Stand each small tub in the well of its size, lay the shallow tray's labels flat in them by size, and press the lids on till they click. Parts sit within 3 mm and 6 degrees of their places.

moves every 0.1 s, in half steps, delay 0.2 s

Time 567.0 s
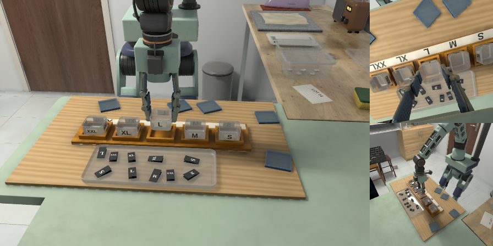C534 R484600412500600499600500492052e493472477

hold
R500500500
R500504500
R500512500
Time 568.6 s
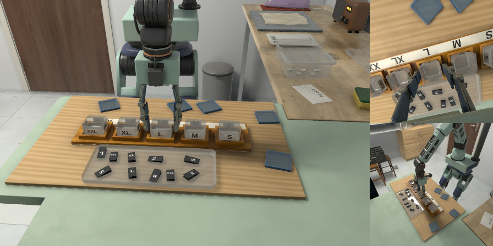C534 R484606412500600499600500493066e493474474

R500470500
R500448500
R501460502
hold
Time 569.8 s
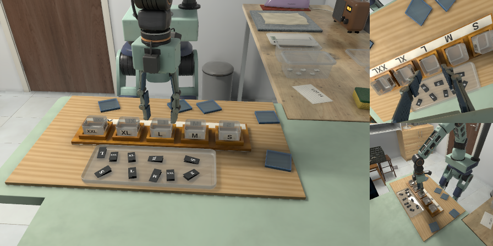C534 R483597409500600499596500472052e495472477

R494502445502588499500
R495510447500588500500
R495518450498588501500
R494532461498586501500
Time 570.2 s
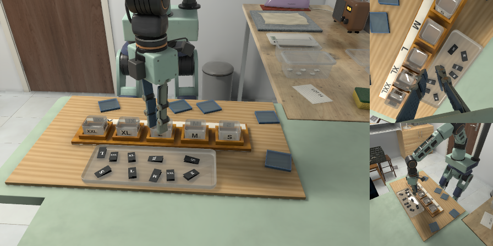C534 R482597395500600500553500415026e500484469

R496542473499586498500e518554475
R497538484499568498500
R499524493498544501500
R499512498498522501500
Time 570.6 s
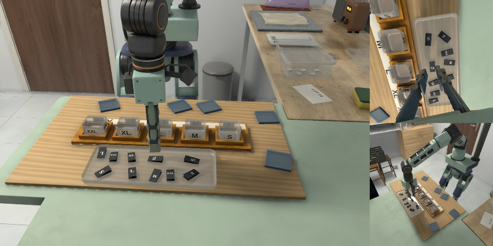C534 R481604389500600500501500400026e503493464

hold
R500500500
hold
R501502502
R503516500
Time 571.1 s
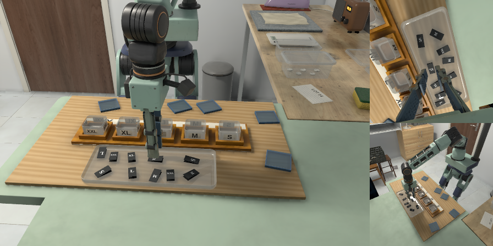C534 R481606389500600500486500401026e504496463

R504528499
R503528500
R500518500
hold
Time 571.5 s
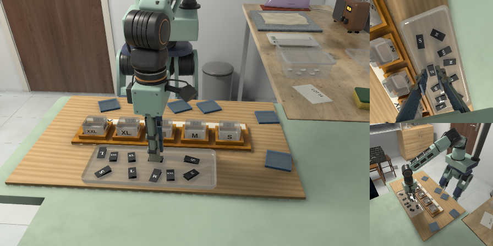C534 R482611389500600500487500401026e505498462

R500502500
hold
hold
R500500500500500500484
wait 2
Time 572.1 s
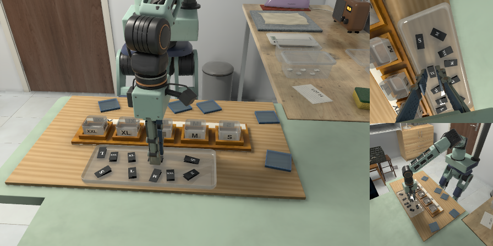C534 R482612389500600500487500401026e505499462

hold
hold
hold
R500498500
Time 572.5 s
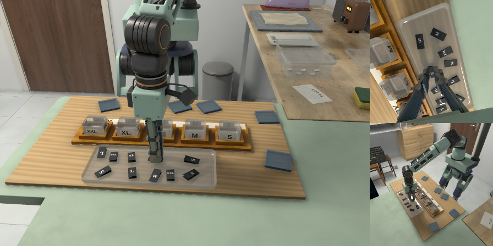C534 R482612389500600500487500401013e505499462

R500486500
R500472500500496500500
R495456507501466507500
R487448516506432516500
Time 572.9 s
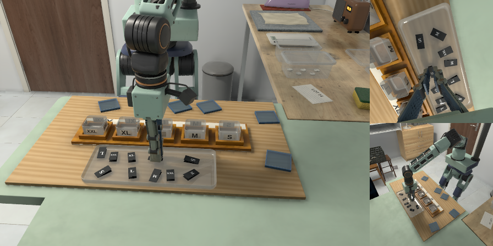C534 R482611389500600500487500401011e505498462

R477448532509412521500
R465458549513402523500
R458474563518400522500e512456537
R457488564523402522500
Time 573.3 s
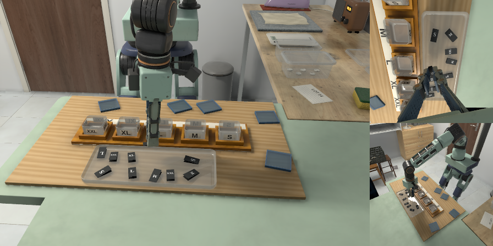C534 R478599394488599500539505408011e506487470

R454498566529402523500
R455502565532404520500
R467506548527428517500
R480508529519454510500
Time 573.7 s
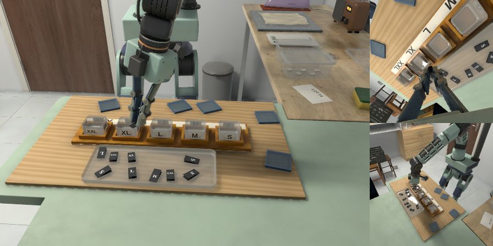C534 R468597408470595502588528461011e507479477

R491508515511478507500
hold
hold
hold
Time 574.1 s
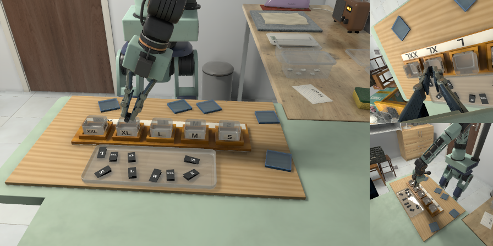C534 R464598413463593502593537493011e508478478

R493518501
R488534502500500500500
R488534502
R493520501
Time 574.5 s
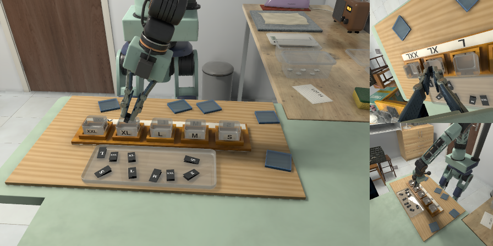C534 R463601414462593503592538493011e508480476

R496508501
hold
hold
R500500500
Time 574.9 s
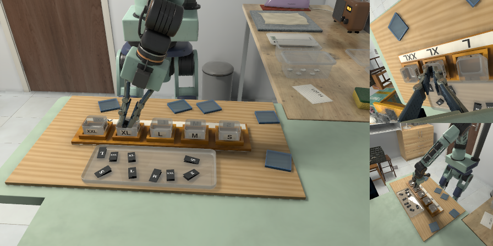C534 R462605414462593503592538493011e508481475

R500500500500500500507
hold
hold
hold
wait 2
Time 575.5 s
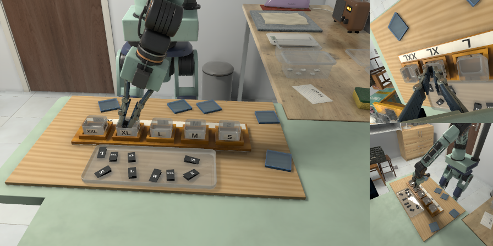C534 R462605414462593503592538493018e507481475

R502496499
R510476500
R517456496499504498500
R515460490489528496500
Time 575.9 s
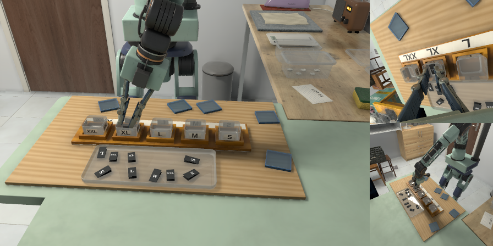C534 R462604414462593503592538493018e507481475

R506478482478556495500
R500494474472576492500
R503496469471584490500e509522485
R502498467471588490500
